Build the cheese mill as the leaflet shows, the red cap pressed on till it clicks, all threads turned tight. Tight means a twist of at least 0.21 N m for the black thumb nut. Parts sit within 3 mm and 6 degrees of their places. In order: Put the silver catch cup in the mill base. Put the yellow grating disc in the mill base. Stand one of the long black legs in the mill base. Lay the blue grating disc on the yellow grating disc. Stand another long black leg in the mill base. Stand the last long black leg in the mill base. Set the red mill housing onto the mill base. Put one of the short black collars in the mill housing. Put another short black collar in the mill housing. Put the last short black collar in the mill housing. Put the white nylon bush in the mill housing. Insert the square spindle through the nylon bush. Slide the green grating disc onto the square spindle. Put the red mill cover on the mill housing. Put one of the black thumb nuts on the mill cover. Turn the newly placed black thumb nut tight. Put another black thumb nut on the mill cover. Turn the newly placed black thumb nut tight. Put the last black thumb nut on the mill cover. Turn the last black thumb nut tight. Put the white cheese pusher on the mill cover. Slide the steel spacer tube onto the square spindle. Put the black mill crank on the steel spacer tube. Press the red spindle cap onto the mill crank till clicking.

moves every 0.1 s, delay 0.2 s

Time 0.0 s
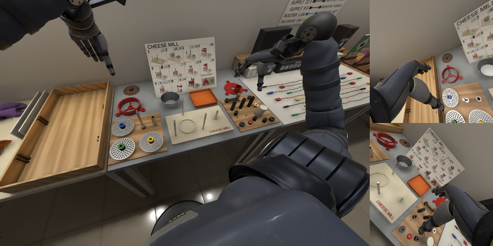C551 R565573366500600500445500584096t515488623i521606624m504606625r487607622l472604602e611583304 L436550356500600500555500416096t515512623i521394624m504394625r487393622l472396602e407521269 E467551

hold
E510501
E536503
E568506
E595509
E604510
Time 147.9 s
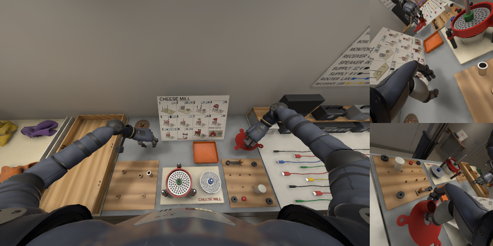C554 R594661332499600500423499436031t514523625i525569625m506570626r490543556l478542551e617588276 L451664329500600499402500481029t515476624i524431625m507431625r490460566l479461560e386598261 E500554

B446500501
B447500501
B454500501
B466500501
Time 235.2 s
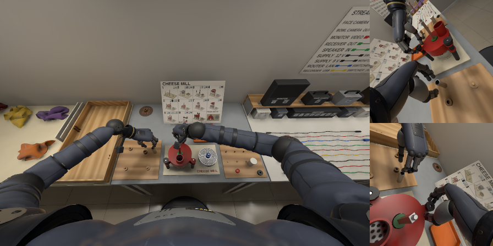C554 R494657337500600501421500561031t516524624i523570625m506570625r490541559l479540555e589593299 L451663330500600500402500481029t515476624i524431625m507431625r490460566l479461560e385598263 E500554

R501499502500464501500l500500502
R501499502500465501500r500500502l500500502
R500500500500463500500r500500502
R499499500499460500500
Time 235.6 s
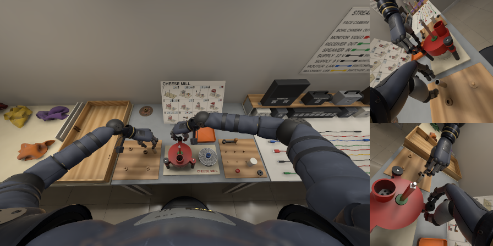C554 R495656338500600501400500509032t515523624i523570625m506571625r490541564l478540558e587584306 L451663330500600500402500481029t515476624i524431625m507431625r490460566l479461560e386598263 E500554

R498499500499456500500t500501500i500501500r500499501l501499501
R499500500500451500500t500506499i500499500m500498500r500499500l501499500
R499500500500451500500t500505500i500497500m500496500r500499501l501499501
R499499500500460500500e456492509
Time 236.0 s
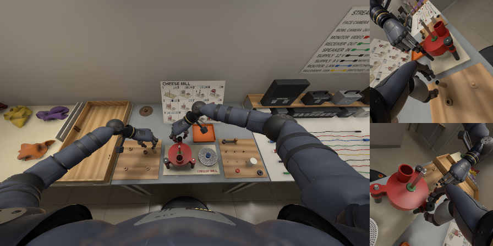C554 R495656338500600500414500449032t515524624i523570625m506571625r490541566l479539559e572585310 L451663330500600500402500481029t515476624i524431625m507431625r490460566l479461560e385598263 E500554

R500499500500477500500t500498501i500497501m500496501
R500500500500501499500i500497500
R501501499501524499500t500505499i500499500m500499500r500500499l500501499
R502501499501542499500t501513497i500496499m500495498r500500497l500500498
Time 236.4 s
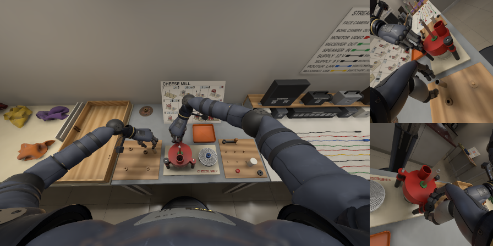C554 R495656338499600500446499416026t515526625i524567625m506566625r490540566l479539560e562584312 L451663330500600500402500481029t515476624i524431625m507431625r490460566l479461560e386598263 E500554

R503500500500550500500t502519495i499494498m500493497l501500497e550502489
R502499499500548501500t503518495i499492498m499491497r500500497l501500497
R501500499500544501500t503516496r500500497
R500500499500540501500t503514496m499490496r500500497l500500497
